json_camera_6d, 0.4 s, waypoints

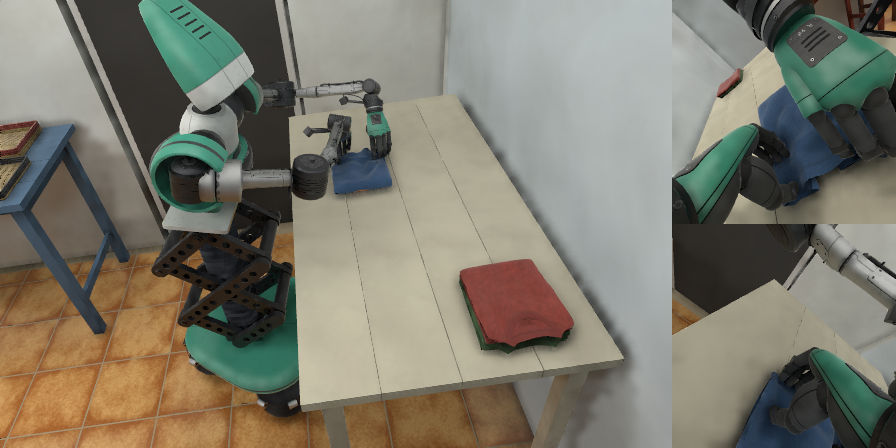R 7 -236 1712, 11 74 67, -9 -66 75, 37, tips 15 21 124, 21 73 126, 4 73 125, -12 72 122, -28 74 109. L 136 -252 1711, 10 78 62, -9 -62 78, 36, tips 15 -21 124, 21 -72 125, 4 -72 125, -12 -73 122, -28 -75 109. Base. Camera 1751, -11 -76 -65
{"right": {"position": [0.007, -0.236, 1.712], "rotation": [-0.990, 0.141, 0.003, -0.092, -0.660, 0.745], "gripper": 0.037, "thumb": [0.015, 0.021, 0.124], "index": [0.021, 0.073, 0.126], "middle": [0.004, 0.073, 0.125], "ring": [-0.012, 0.072, 0.122], "little": [-0.028, 0.074, 0.109]}, "left": {"position": [0.136, -0.252, 1.711], "rotation": [-0.991, 0.134, -0.012, -0.093, -0.617, 0.782], "gripper": 0.036, "thumb": [0.015, -0.021, 0.124], "index": [0.021, -0.072, 0.125], "middle": [0.004, -0.072, 0.125], "ring": [-0.012, -0.073, 0.122], "little": [-0.028, -0.075, 0.109]}, "base": [0.000, 0.000, 0.000]}

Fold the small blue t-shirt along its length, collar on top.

{"right": {"position": [0.008, -0.233, 1.713], "rotation": [-0.991, 0.134, -0.004, -0.093, -0.666, 0.740], "gripper": 0.021, "thumb": [0.015, 0.027, 0.125], "index": [0.021, 0.063, 0.126], "middle": [0.004, 0.064, 0.126], "ring": [-0.012, 0.064, 0.122], "little": [-0.028, 0.066, 0.109]}, "left": {"position": [0.136, -0.250, 1.714], "rotation": [-0.992, 0.128, -0.017, -0.094, -0.627, 0.773], "gripper": 0.023, "thumb": [0.015, -0.028, 0.124], "index": [0.021, -0.064, 0.125], "middle": [0.004, -0.066, 0.125], "ring": [-0.012, -0.064, 0.122], "little": [-0.028, -0.067, 0.109]}, "base": [0.000, 0.000, 0.000]}
